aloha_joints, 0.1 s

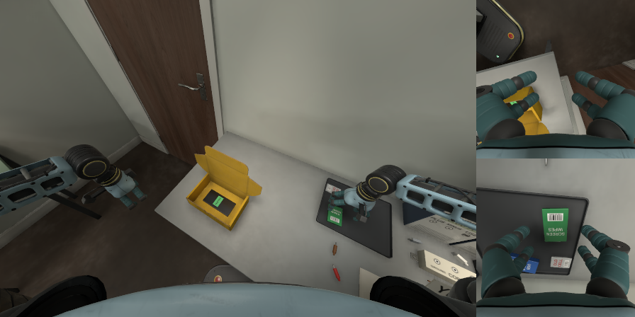R joints 56 87 -88 112 76 -61 -37, 351 -406 851, 0 0 -100, 42 91 0, 74, tips 18 -46 131, 19 45 131, -19 45 131, -19 -45 131. L joints 76 89 -96 122 76 -70 -99, 376 364 925, 8 0 -100, 70 71 5, 49, tips 19 33 116, 19 -32 116, -19 -33 116, -19 33 116. Torso joints 760. Base. Head 0 52. Camera 128 -1 1453, 62 0 -79, 0 -100 0
[1.334, 1.546, -1.683, 2.131, 1.329, -1.214, -1.719, 0.44, 0.019, 0.033, 0.116, 0.019, -0.032, 0.116, -0.019, -0.033, 0.116, -0.019, 0.033, 0.116, 0.980, 1.517, -1.540, 1.949, 1.318, -1.068, -0.643, 0.67, 0.018, -0.046, 0.131, 0.019, 0.045, 0.131, -0.019, 0.045, 0.131, -0.019, -0.045, 0.131, 0.760, 0.000, 0.000, 0.000, 0.001, 0.906]

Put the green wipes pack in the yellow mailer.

[1.334, 1.546, -1.683, 2.132, 1.329, -1.214, -1.719, 0.43, 0.019, 0.034, 0.116, 0.019, -0.033, 0.116, -0.019, -0.033, 0.116, -0.019, 0.034, 0.116, 0.978, 1.513, -1.540, 1.941, 1.310, -1.066, -0.635, 0.67, 0.018, -0.046, 0.131, 0.019, 0.046, 0.131, -0.019, 0.046, 0.131, -0.019, -0.046, 0.131, 0.760, 0.000, 0.000, 0.000, 0.003, 0.906]
